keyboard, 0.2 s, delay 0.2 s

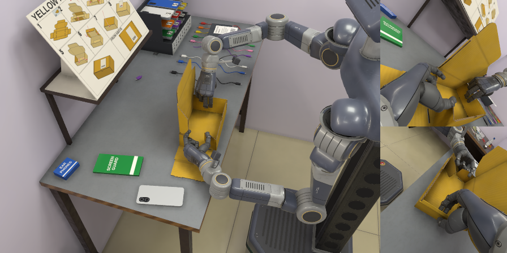R 63 955 1046, 3 99 15, -25 16 -96, 14, tips 15 34 123, 24 63 124, 6 63 125, -10 41 64, -21 39 58. L 13 944 851, 20 8 98, 98 2 -21, 34, tips 24 -15 124, 19 -84 127, 6 -44 64, -10 -43 56, -22 -42 51. Base. Camera 1005, -1 73 69, 100 2 0

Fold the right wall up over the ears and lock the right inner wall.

R> x14 thumb -1 1 0 index 0 -2 -1 middle 0 -2 0 ring 0 0 -3 little 1 1 -1 L> z2
